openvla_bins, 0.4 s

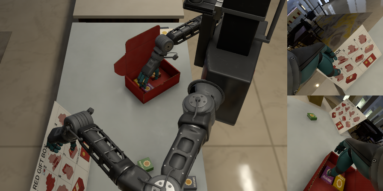R 35 -70 1734, -1 63 78, -72 54 -44, 74, tips 15 2 125, 21 91 125, 4 91 125, -13 91 121. L -289 189 1236, 6 65 75, 96 17 -23, 35, tips 15 -22 124, 21 -71 125, 4 -72 125, -12 -73 122. Base. Camera 1416, 1 -64 -77

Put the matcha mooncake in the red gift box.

125 208 52 128 76 65 197 128 128 128 128 128 128 128 128 128 128 128 128 128 128 128 128 128 128 92 128 128 128 128 128 128 128 128 128 128 128 128 128 128 128
